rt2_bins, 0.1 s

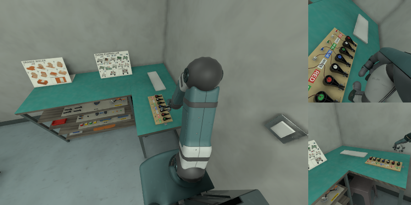R 501 -96 144, 2 0 -100, 97 -25 2, 6, tips 18 32 107, 18 63 108, 6 43 74. Base. Head -14 49. Camera 16 153 836, 64 -16 -75, -25 -97 0

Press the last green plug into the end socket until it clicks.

1 128 128 128 128 128 128 239 128 128 128 128 128 128 128 128 128 128 128 128 128 128
